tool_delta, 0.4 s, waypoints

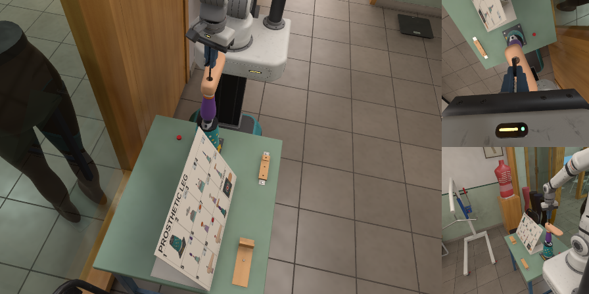R 12 651 740, -1 100 0, -87 -1 49, 4. Base. Camera 1105, 5 82 56, 100 -6 0

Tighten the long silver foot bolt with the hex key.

R499500502500500603496
